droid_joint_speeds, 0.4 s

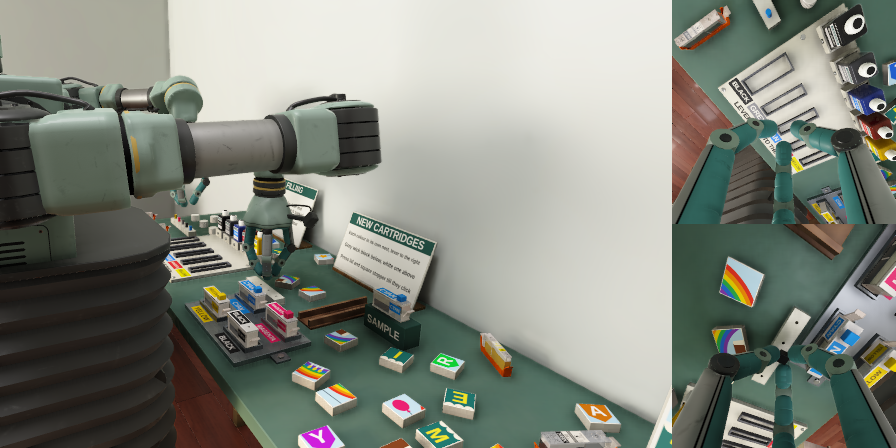R joints 95 7 -99 97 -116 97 60, 444 44 56, 0 0 -100, -100 0 0, 12, tips 0 -14 146, 12 7 147, -13 7 146. L joints 101 73 -93 118 -123 117 5, 396 383 129, 0 0 -100, 100 -2 0, 17, tips 0 16 147, 14 -8 147, -14 -9 146. Torso joints 267. Base. Camera 42 -746 390, 56 79 -26, 82 -56 5

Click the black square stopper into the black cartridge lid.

[0.10, 0.26, 0.07, 0.43, 0.01, 0.05, 0.15, 1.00, 0.000, 0.000, 0.000, 0.000, 0.000, 0.000, 0.000, 0.000, 0.000, 0.00, 0.00, 0.00, 0.00, 0.00, 0.00, 0.00, 0.88, 0.000, 0.000, 0.000, 0.000, 0.000, 0.000, 0.000, 0.000, 0.000, 0.000, 0.000, 0.000, 0.000]
